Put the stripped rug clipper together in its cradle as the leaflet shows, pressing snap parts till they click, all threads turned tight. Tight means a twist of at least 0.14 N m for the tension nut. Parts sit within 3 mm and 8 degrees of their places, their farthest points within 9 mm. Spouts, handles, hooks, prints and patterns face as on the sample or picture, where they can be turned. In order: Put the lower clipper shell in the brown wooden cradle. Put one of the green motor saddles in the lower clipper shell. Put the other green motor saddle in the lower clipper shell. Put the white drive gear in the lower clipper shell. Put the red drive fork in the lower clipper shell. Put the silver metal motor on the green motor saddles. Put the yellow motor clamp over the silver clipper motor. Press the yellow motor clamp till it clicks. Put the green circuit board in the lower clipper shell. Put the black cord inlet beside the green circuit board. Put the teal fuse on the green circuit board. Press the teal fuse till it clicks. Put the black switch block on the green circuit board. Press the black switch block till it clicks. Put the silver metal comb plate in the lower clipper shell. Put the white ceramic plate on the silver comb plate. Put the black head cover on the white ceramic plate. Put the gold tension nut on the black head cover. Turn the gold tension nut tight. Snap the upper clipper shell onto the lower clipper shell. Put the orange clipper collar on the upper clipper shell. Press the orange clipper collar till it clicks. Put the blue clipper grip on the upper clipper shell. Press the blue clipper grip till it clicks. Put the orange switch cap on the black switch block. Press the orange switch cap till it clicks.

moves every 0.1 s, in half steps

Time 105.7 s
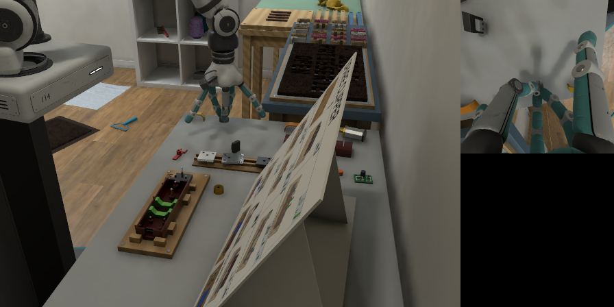C530 R497630530500600500488500599008t500488646i597468642m507509646r493510646l399468638e435488510

R464456385500514500500t500507496m495495496r504494496l507502504
R464458385498514500500t500509495r505493496l507502504
R465460383498512500500i501500499m494494495r505492495l506502503
R465468381498512500500t500510494i498500501l505502503
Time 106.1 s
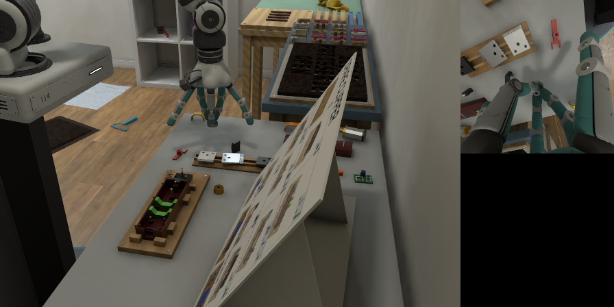C530 R489622505500600500497500600007t500489646i599468640m506509646r492510646l407470643e425480498

R463476379500514502500r506492494l504501502
R463486379500514502500i496501502
R463494377498514500500
R463504377498514500500
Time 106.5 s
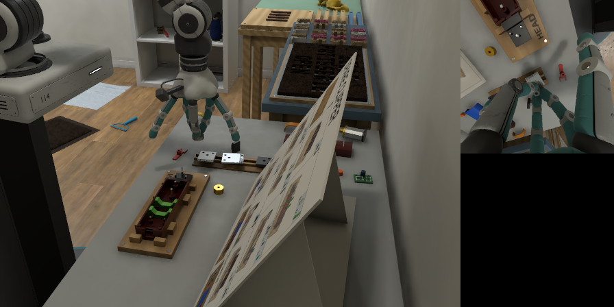C530 R482618479500600501508499600007t500489646i595469642m506509646r492510646l410471645e418477489

R463510377498514502500i497501502r506492495
R465514379498514502500
R465514381498512500500
R470514395498510500500
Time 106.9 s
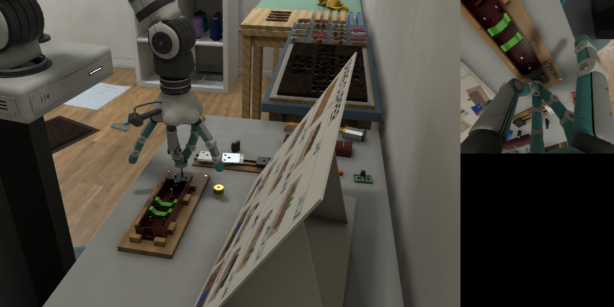C530 R474621454500600501518499598007t500489646i593470644m506509646r492510646l411471645e417478479

R476514422498508500500
R485510455498506500500
R493504481
hold
